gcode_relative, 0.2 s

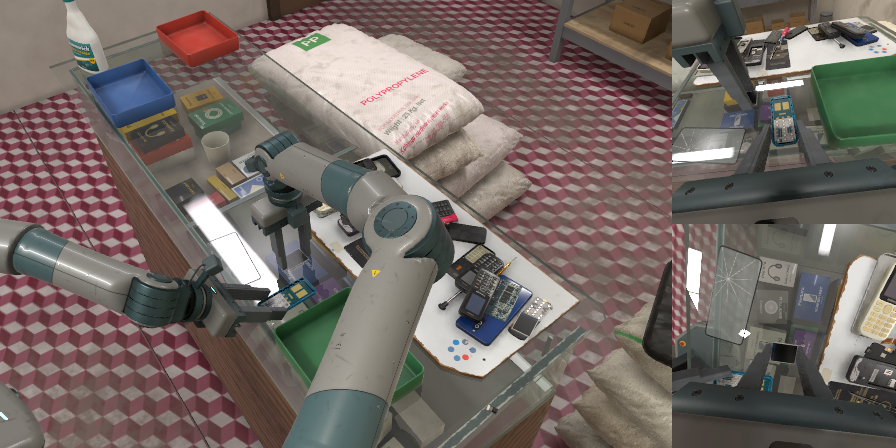R 712 -110 13, 0 0 -100, 73 -69 0, 46. L 585 -94 17, 54 -52 -66, -69 -72 0, 46. Camera -62 -363 934, 68 14 -72, 17 -99 -4

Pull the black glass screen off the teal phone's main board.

T1 G91 G1 X-0.4 Y-0.1 Z-0.1 A0.0 B0.0 C0.0 S60.3
T2 G91 G1 X0.0 Y-0.1 Z0.0 A0.0 B0.0 C0.0 S36.0
